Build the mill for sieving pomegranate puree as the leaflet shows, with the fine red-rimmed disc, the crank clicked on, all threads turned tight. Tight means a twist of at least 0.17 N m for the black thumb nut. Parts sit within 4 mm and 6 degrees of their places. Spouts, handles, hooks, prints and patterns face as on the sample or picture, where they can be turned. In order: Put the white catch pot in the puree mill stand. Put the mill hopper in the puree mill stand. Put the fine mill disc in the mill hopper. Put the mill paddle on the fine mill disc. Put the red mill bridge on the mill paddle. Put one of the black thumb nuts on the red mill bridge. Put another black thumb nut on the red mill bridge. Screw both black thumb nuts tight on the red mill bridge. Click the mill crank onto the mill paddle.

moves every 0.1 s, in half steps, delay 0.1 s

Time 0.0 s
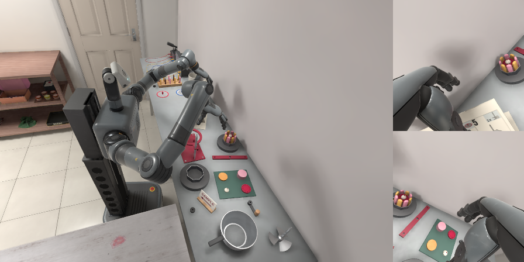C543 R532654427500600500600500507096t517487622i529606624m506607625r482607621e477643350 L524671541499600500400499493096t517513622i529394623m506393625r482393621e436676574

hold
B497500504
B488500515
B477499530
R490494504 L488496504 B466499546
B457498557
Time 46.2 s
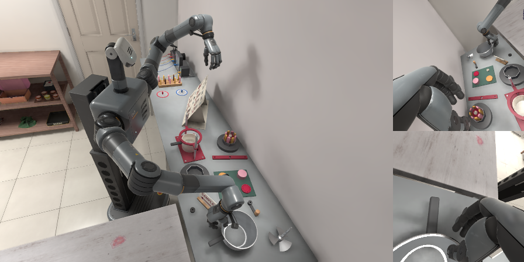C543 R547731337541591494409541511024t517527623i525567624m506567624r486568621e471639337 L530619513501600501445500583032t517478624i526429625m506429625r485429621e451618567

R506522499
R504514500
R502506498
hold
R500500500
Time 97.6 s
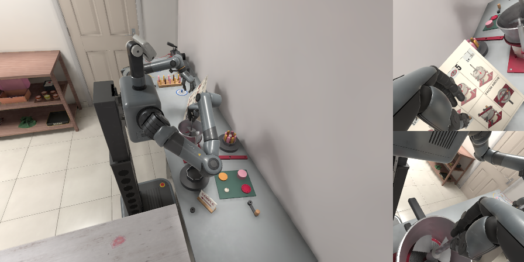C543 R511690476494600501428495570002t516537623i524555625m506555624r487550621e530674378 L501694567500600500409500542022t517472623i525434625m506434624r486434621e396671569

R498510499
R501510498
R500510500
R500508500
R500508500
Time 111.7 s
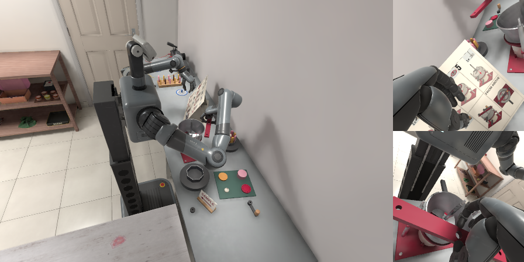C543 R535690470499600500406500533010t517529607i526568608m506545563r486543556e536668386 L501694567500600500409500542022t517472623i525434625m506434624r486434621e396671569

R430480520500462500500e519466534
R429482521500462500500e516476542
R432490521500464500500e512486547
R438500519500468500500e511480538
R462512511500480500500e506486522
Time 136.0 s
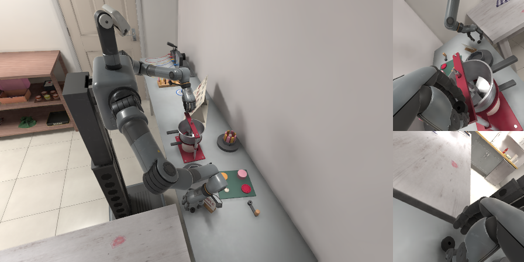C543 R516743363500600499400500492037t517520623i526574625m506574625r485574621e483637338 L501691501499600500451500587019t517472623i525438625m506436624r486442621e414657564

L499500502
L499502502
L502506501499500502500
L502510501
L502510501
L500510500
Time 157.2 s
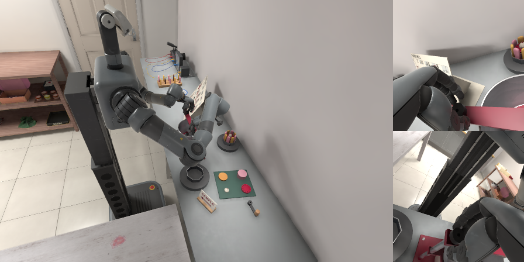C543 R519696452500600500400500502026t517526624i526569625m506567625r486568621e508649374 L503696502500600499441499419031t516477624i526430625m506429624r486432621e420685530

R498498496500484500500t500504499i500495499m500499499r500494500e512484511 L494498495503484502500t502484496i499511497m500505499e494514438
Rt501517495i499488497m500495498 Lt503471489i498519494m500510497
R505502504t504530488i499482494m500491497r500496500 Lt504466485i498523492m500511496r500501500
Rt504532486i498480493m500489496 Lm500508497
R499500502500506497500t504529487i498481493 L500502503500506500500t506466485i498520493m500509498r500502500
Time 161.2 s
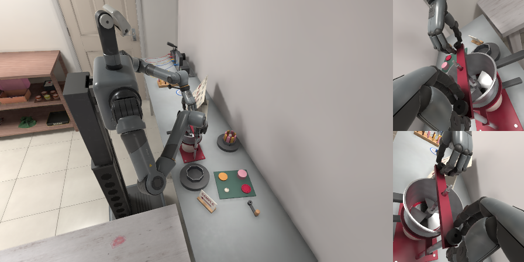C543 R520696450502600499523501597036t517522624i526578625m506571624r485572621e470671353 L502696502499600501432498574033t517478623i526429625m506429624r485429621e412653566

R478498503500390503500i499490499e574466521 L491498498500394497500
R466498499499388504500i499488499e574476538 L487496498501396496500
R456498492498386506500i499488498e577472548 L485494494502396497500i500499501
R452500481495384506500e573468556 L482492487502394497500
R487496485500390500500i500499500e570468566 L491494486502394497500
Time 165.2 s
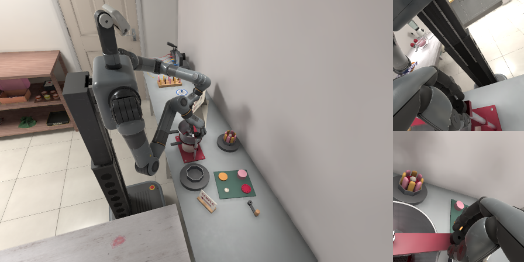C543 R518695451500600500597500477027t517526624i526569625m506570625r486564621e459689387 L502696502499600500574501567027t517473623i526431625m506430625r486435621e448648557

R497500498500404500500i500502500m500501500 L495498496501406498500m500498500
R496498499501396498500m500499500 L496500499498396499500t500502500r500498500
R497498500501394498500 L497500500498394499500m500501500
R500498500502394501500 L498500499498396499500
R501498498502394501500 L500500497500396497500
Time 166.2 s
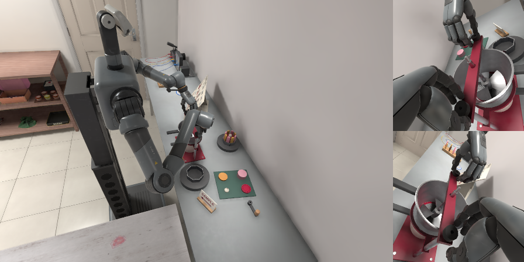C543 R523696451503600499493501600037t517522624i526580626m506572625r485572621e478666352 L503696502498600500413498549033t517478623i526430624m506428625r485428621e409654566

R461498495498388506500i499487498 L486496495501394496500t500499500
R451498485495384506500i499488498e576468552 L483492489504394495500
R476496482500388500500 L485494483504394498500
R499498492500392500500i500499500e573458566 L500498490503394500500i500501500
R514502505499400502500t500503500i500499501m500497500r500496500e574434558 L512506501500402500500t500497500i500503500r500503500
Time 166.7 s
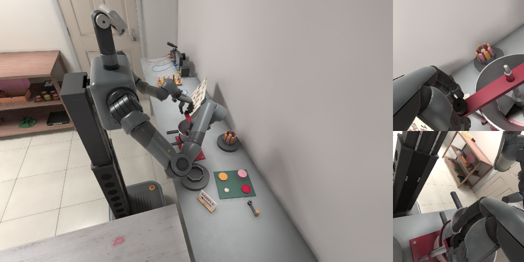C543 R516695450501600501411501546030t517522624i525565624m506571625r485572621e497658365 L500695501500600500412500453034t517478623i526428625m506427625r485428621e412676547

R514502511496428502500t500504500i500498501m500495500r500495500e557436543 L510504507500428500500t500495500i500499500r500505500e541534426
R502498507497456500500t500505500m500495500r500495500e536456529 L500498503501456498500i500499500e502548384
R494496501501470498500t500505500i500499500m500501500r500496500e523470520 L491496498503468500500t500501500i500500501r500504500e481550363
R497498498501480498500t500501500i500496499m500500499r500495500 L492498497502478501500t501489498i499507499m500503499r500502500e488526406
R503500500500492500500t501510498i499493498m500497499r500495500 L501500498502490501500t502476493i499515497m500508498r500502500
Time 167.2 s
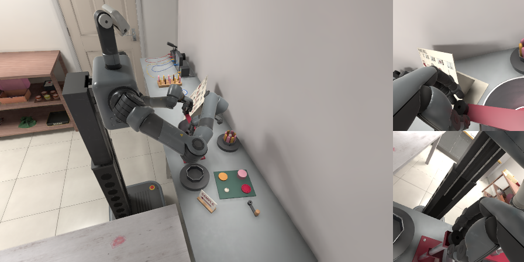C543 R518695451501600500400501494025t517526624i525567625m506569625r486566621e510645375 L501696502500600499448500415030t517475624i526429625m506428625r486434621e418689518

R506502502t503523493i499486496m500492498 L506504502t504464485i498522493m500512496
Rt504533486i498480493m500490497 Lt505466484i498521492m500510496r500501500
R499500502t504528488 Lt506465484i498520493m500510497r500502500
R499500502500514500500t503524491i498480493r500498500 L500500503500514500500r500503500
R499500502500534500500t503517495i499485496m500494499 L502500504500536500500t506467485i498519493r500502500
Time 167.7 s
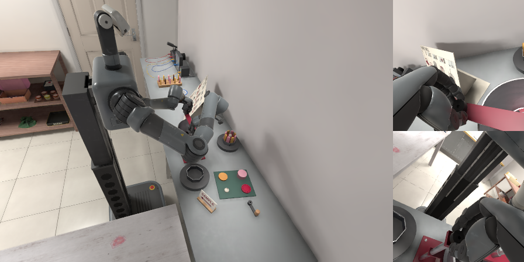C543 R519696451500600500400500494018t516530623i525565625m506566624r486561621e511645376 L501696501500600500449500414018t515468622i525435624m506433624r486436621e418690513

R499500502500562500500t503514496i499489497m500495499e480496450 L502500504500564500500t506470487i499517494m500509497
R499500502500588500500t504512497 L499500504502590501500t506475490i499513496m500508498
R500500503500602500500t503510498i499491498m500496499 L502500504502602501500t506479492i499511496m500507498
R502500501500604500500t502509498i499492498m500497499 L502500504500606500500t505482494i499510497m500506498
R502502501500604500500i499493498m500498499 L503500502499606502500t504484495i499508498m500504499
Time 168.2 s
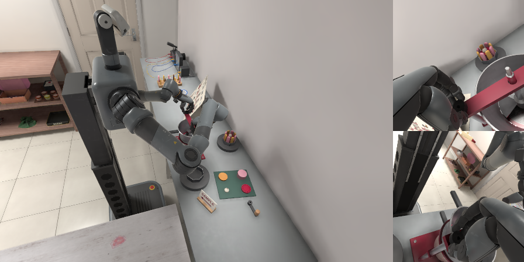C543 R518695451500600499422501562020t516528624i525565625m506565624r486559621e504644361 L501696502499600501405499470018t516469623i525435624m506434624r486438621e407686529

R503502500501604498500t501507498i499494498m500499499 L503500502499606502500t503485496i499507498m500503499
R503502500501602498500t501506499i500495499m500499500 L503500500500606500500
R503502500502600501500t501505499 L503500500500604500500t502484495
R501502498502600501500t502509498i499491498m500497499 L503502500499602502500t503482494i499509498m500504499
R500504500500602500500e448558486 L503502500499604502500t503480493i499511497m500506498r500502500
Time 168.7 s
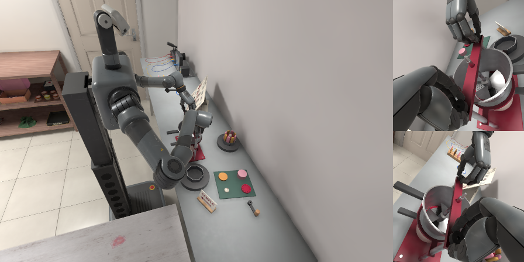C543 R517695451500600499507501600021t516528624i525565625m506566625r486559621e490640344 L501695502499600501422499562019t517469623i525434624m506434624r486438621e405673550

R502504501501604498500t502508498i499493498 L503502500499606502500t503478492i499513496
R503504500501606498500t502506498m500498499 L503502500499606502500e583470513
R503504500500608500500i500494498 L503500500499606502500m500506498
R503504500498606499500i499493498 L503500500500606503500
R503502500497606500500t501510497i499491497m500497499 L503500500500606503500
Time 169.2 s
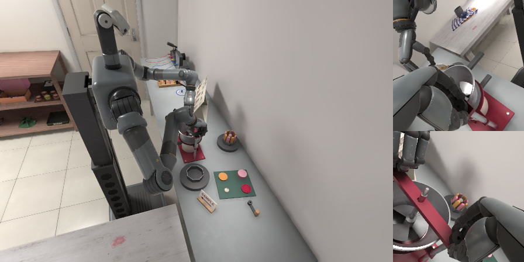C543 R518695451500600501587500549020t517528623i525565625m506565624r486559621e479662349 L502695502501600500509500600018t518469623i525435624m506434624r486440621e424663558

R501502498497606500500t501517495i499488496m500496499 L501500498500608503500e598446494
R500500500498584499500t501509498i500494498m500498499 L501500498500588503500t501489497i500506498m500503499e580432503
R500500500498550499500t501500500i500501500m500501500 L500500500500552503500t500499500i500500501m500501500e549450505
R500498507501524498500t501499500i500502500m500502500r500501500e445550566 L498500499502528501500t500501500i500499500m500499500r500499500
R500498503501518498500t501498500i500502500m500502500r500502500e375574599 L498500499502520501500t500502500i500499500m500499500r500498500
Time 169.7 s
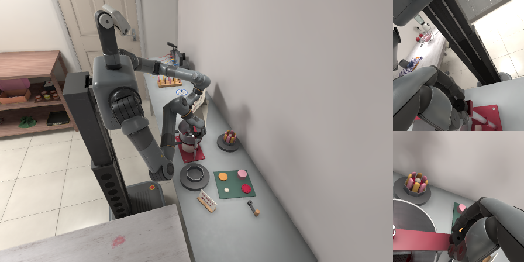C543 R518695451501600500598499478022t517527623i525565625m506565624r486559621e478679373 L502695502500600500574500568021t518470623i525433625m506433624r486440621e446650557

R498500496499520502500t501498500i500503500m500503500r500503500e388554588 L499502502500520500500t500502500i500498500m500498500r500497500
Rt500497500i500503500m500503500r500504500e440522550 Lt499502500i500498500m500497500r500496500
R500502500498484499500t500497500i500504500m500503500r500504500e464506508 L500500500500484500500t499503500i500497500m500497500r500496500
R502502497500452500500 L501500496500452500500t500502500
R501502496500422500500i500503500r499507500 L498498496500422500500t500503500r500495500
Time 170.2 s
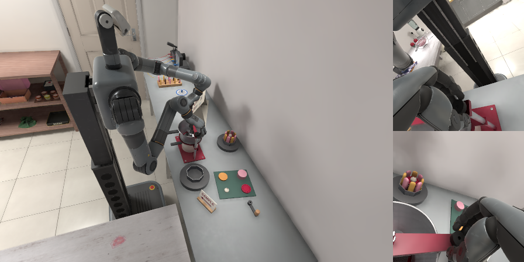C543 R518695452500600500598500478030t517523623i526570625m506570624r486564621e456690389 L502696502499600500574500567028t517474623i526430625m506430624r486435621e447650556

R497500498500402500500m500501500r499507500 L496498499501402498500t500503500r499494500
R496498499501396498500 L494500501500396497500
R497498500501396498500 L497500500498396499500m500499500
R498498499500394500500t500499500 L498500499498394499500t500501500
R501498498502394501500 L500500497498394499500i500499500
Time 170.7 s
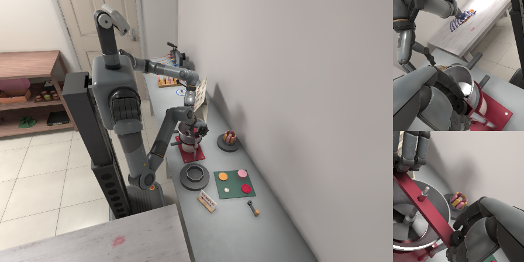C543 R517696451500600499577501564032t517523623i526572625m506571624r485572621e458683366 L502695502499600501491499600031t517477623i526429625m506429624r485428621e427652564

R502498497502394501500m500501501 L500500497500394497500
R498498499502394501500i500497500e570450470 L500498497500396497500
R492498501500394503500i499493499 L498498496500396497500
R480498503499392504500i499490499e578464514 L494498498500396497500e467570455
R470498500499388504500i499488498e579470532 L488498496501394496500
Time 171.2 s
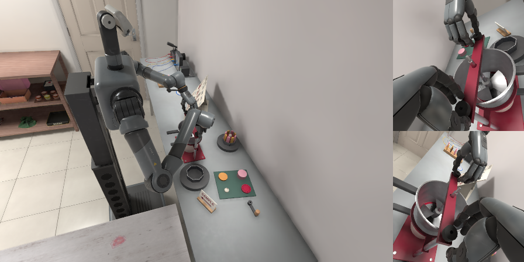C543 R523696451503600499491501600037t517522623i526579626m506572625r485572621e476670355 L503696502498600500412498547033t517478623i526429625m506428624r485428621e408657564

R458498496498386506500i499487498e581462539 L485494494501394496500
R451498485496384505500i499488498e579462548 L481492488502394497500t500499501
R480496480500388500500e574466559 L483494482502394497500t501499501
R499498492499390502500i500502501e581444559 L500498490502394497500
R512502507499400502500t500502501i500499501m500496500r500496500e583418550 L512504504502402501500t500496500r500504500
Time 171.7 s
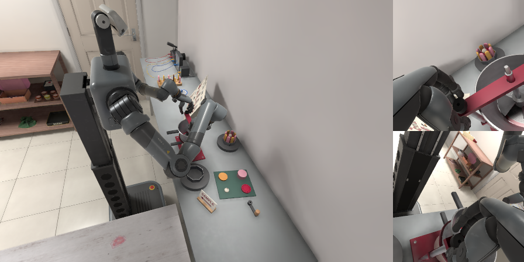C543 R516695450501600501410501545030t517522623i525565624m506572625r485572621e496661367 L500695501501600499412500452035t517478624i526427625m506427625r485428621e411678545

R514502511498428503500t500504501i500498501m500494500r500495500e561428536 L512504507500428500500t500494500m500501500r500505500e538542403
R502498507499452502500t500504500r500495500e538452529 L500500503500452500500t500494500m500499501r500505500e500548367
R496496499500470497500t500506500i500498500m500496500r500496500e523470520 L490496497502468501500t501496499i500503500m500501500e486538376
R496498495500486497500t500508498i499492498m500498499r501494500 L491498496502484501500t502483495i499509498m500504499r500501500e494516435
Rt501519494i499487496m500496498 Lt503471489i499518495m500510497r500502500
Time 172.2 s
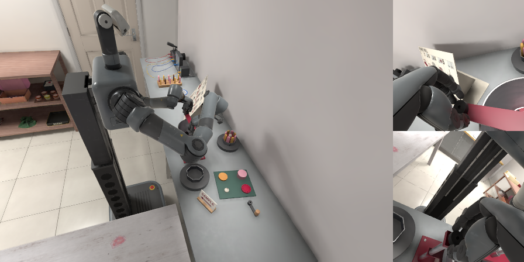C543 R518695451501600500400501493023t517527624i525567625m506565625r486565621e510646376 L501696501500600499449499414027t517472624i526430625m506428625r486434621e417690515

R505502504499500502500t502519494i499488496m500495498r500495500 L508504503502500501500t504465483i498523492m500512496
Rt502516495i499490497 Lt504470487i498519494m500508498
Rt503518494i499487496m500493498 L502500504t506466484i498519494m500507498
R502500501500512500500t503519494e500490490 L502500504500510500500t507467484m500508497
R502500501500532500500t502513496i499490497m500495498 L502500504500530500500t507470486i499518494m500508497
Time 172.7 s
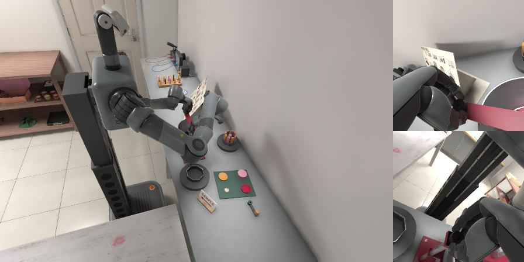C543 R518696451500600500400500493018t516530623i525564624m506565624r486560621e511646376 L501696501499600500449500414017t515467622i525433624m506433624r486436621e418690513

R500500503500556500500e485492456 L504500505500556500500t506473488i499516495m500507498
R500500503500584500500t503513496 L504502505500584500500t506476490i499514495m500506498
R502500501500600500500t502512497i499491498 L504500505500602500500t505478491i499513496m500504498
R502500501502604501500t502511497i499492498m500496499 L503500502500606500500t504479492i499511496
R503500500503604500500t502513497i499491498 L504500501500606500500t503480493i499511497m500503499
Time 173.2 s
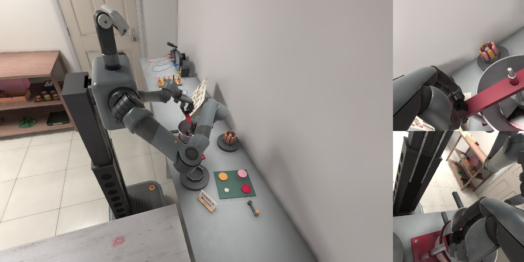C543 R518696451500600499419501559019t516529623i525564625m506565624r486560621e505644362 L501696502499600500406499466018t518468622i525433624m506433623r486436621e407687528

R503502500501604498500t503509498i499493498m500497499 L506500499500608500500t502479492
R503502500500604500500i499494498 L506500499499608502500t502476491i499513496m500504499
R506502499502602501500 L504500498499604502500t501475490i499515496
R504504498502602501500t506510498i499493498 L505500496499604502500t499473489i499516495m500505498
R501502498503604500500t507511497m500496499e449548484 L504502495499606502500t497474489i499517495
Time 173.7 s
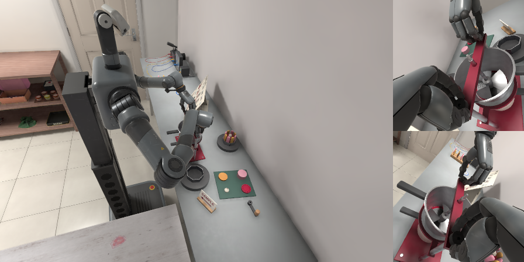C543 R517695451500600499502501600019t513529623i525564624m506566624r486560621e491640344 L501695503499600501419499558017t523467622i525432624m506434623r486436621e404674550

R505500496500474500500e512494507 L502500497500474500500t496475489e486514485
Rm500493498 L501500496t495475489m500503499
Rt503509498
Rt499508498i499493498m500494498 Lm500507498
Ri499492498
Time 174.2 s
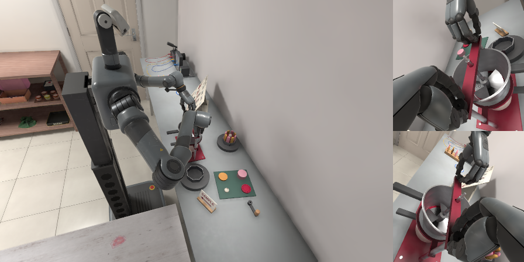C543 R517695451500600499501501600017t521531623i525564625m506566625r486560621e489640343 L501695503499600501418499557018t518467622i525433624m506432624r486436621e405672551

Rt497508498 Lt500477491i499514496m500506498
R510500497500500500500 L508500496498500499500t500479491
R510500497502502501500t498514495i499489496m500493497 L511500496498502499500t501472487i499518494m500508497
R510500497500508500500t500527489i499482493m500489496 L511500496498510499500t502468484i499519493m500509497
R512500497500518500500t501534484i498478491m500487495 L509500494500520500500t502467484m500508497
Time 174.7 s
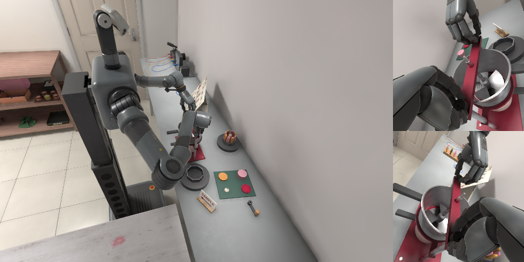C543 R517695451500600500503500600017t520531623i525564624m506566624r486560621e489640343 L501695503500600500418500557017t518467622i525434624m506433623r486436621e405673551

R512500497500528500500m500487494 L508500496500530500500
R512500497498534499500t502534484i498478491m500485494r500499500 L510500497500538500500
R512500497498538499500 L509500494500542500500
R512500497500536500500 L509502494499538502500
R515502496500530500500 L506500495499532502500
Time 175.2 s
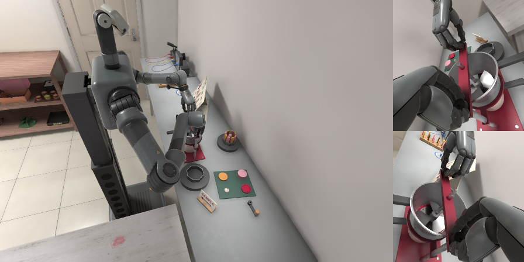C543 R516695451499600500531500595016t515532623i525561624m506567625r486559621e485643342 L501695503500600500438500578016t522467622i525433624m506434623r486436621e409669555

R516502495498522499500 L506500495500524500500t496468484i498520493m500505498
Rt509535483i499482492 L506502492500514500500
Rm500482492
Lt494468484
L506500492
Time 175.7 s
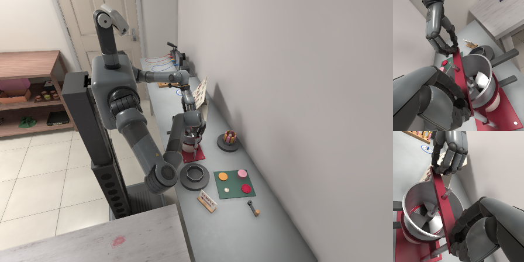C543 R516695451499600500542500591015t513532623i525560624m506567625r486559621e483647342 L501695503500600500448500585016t523466622i525432624m506435623r486436621e412667556

R505502496500500500500 L505502496500500500500
Lt493468484
Rt511535483
hold
Rt509527490i499486495m500486495 Lt497476490i499516495m500504499
Rt503510498i500495499m500495499 Lt497492498i500506499m500502500
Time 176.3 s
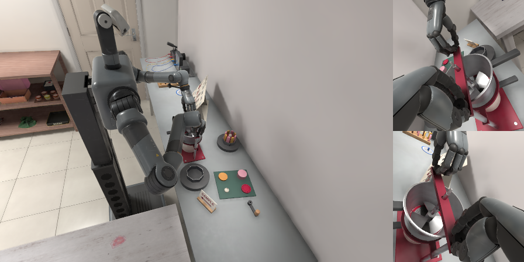C543 R516695451500600501541499591015t513532622i525560624m506568625r486559621e483647342 L501695503500600500446500584016t522466622i525432624m506434623r486436621e411667556

Rt499500500i500501500m500501500r500501500 Lt500501500i500499500m500499500r500499500
Rt500499500i500501500m500501500r500502500 L505502496t499501500i500499500r500498500
Rt500499499i500502499m500502499r500503500 Lt499501500i500498500m500497500r500497500
Rt501498500i500502500m500502500r500503500 Lt498501500i500498500m500497500r500497500
Rt501493500i501506500m500505500r499507500 Lt498502500i500497500m500497500r500496500
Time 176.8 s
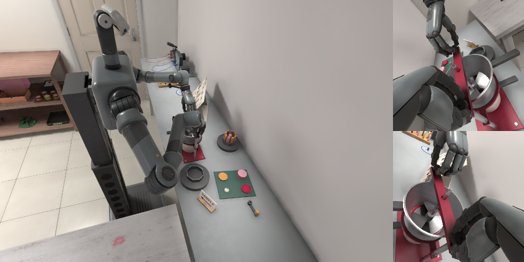C543 R516695451500600501542499591021t512529623i525563624m506571625r486561621e483647342 L502695503500600500447500585022t524470623i526430624m506432623r486433621e411667556

Rt503493501i501509501m500506500r499510500 Lt498502499i500499500m500499500
Ri501510500m500503499 Lt498502499i500501500m500501500
Rt503498500i500505500m500499499
R502500501t502499500i500501500m500496500 L502498501t497501500
R506492502i500498500 L502490501500502500500
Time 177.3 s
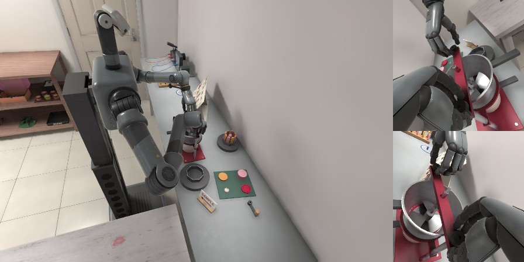C543 R517695451500600500542500591035t516523623i526573624m506574624r485571621e483647342 L502696502500600500447500585025t524472622i526430624m506432623r485430621e412667556

R510482500498502499500 L503482500500504500500
R508474499 L502474497
R501468498 L500468497
R498464503e481556518 L498464499500502500500t499503501i500499500m500498501r500498500
R497474500e463594529 L498474499t497504501
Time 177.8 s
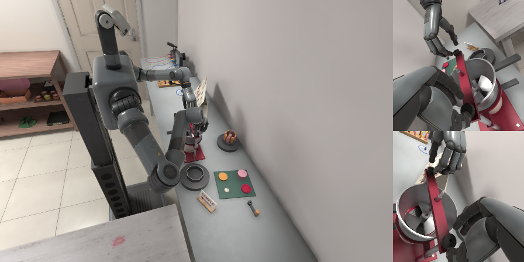C543 R519689451500600500543500590033t517522623i526571624m506572625r485571621e485645342 L502689502500600500449500586025t521473622i526430624m506432623r485430621e414666557

Re474556518 Lt497504501m500497501r500499500
L500498500i500499500
hold
Lt499501500
hold
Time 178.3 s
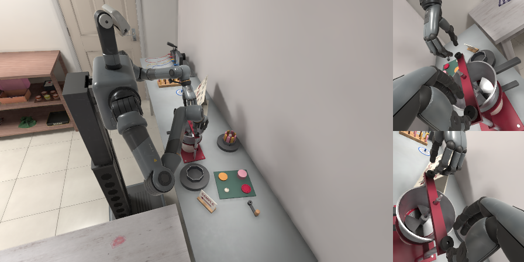C543 R518687451500600500543500590033t517522623i526571624m506572625r485571621e480657346 L502687502500600500449500586032t518477623i526429624m506429624r485428621e415665558

R504498495 L498498509500498500500
R527496475500504500500 L493492540500488500500
R548498453500508500500 L488488572499480502500
R560510440500510500500 L480492590499474502500
R565520437500512500500 L472496599500472500500e428488506
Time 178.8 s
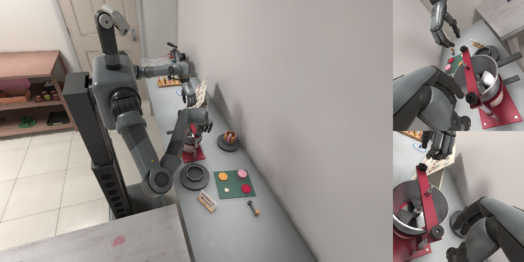C543 R526687444500600500546500589033t517522623i526571624m506572625r485571621e478654343 L501685513500600500441500580032t517477623i526429624m506429624r485428621e410663559

R568526436500512500500 L468498601500470500500e426490499
R569526435500510500500 L466498602500470500500e430488497
R571528433500512500500 L460498600502470501500e430488492
R570528435498512499500 L455498596502472501500
R568528434498512499500 L450498593502472501500
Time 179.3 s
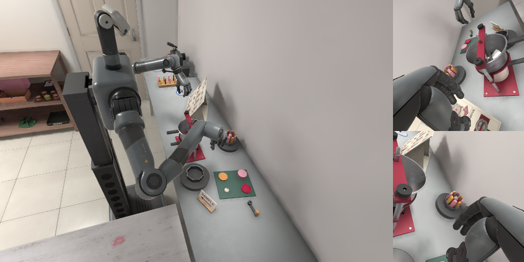C543 R544694426499600500556501583033t517522623i526571624m506572625r485571621e474650338 L490684541500600500420500560032t517478623i526429624m506429624r485428621e390660559

R568526434498512499500 L446498585500472500500
R567528435500512500500 L452500567500476500500
R568528436500510500500 L465500546500484503500
R570528435500510500500 L485500524
R572528434498512499500 L498500506502498501500
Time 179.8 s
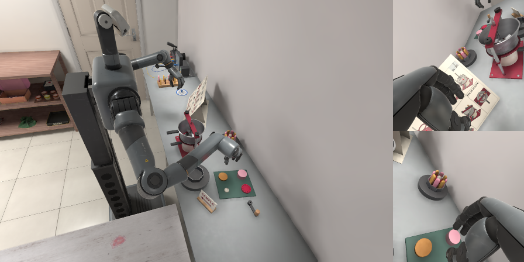C543 R563702408499600499564501577033t517522623i526571624m506572625r485571621e476649338 L478684559500600499410500543032t517478623i526429624m506429624r485428621e375659554

R570528435498512499500
R568528434498512499500
R567526435501512498500
R568526436501512498500
R569526435498512499500
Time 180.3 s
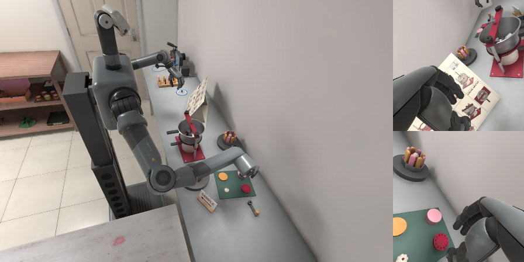C543 R582710389499600500572501569033t517522623i526571624m506572625r485571621e482651343 L478684559500600500409500543032t517478623i526429624m506429624r485428621e375658554

R564526438498510499500
R551522453498508499500
R535514467498506499500
R515504484
hold
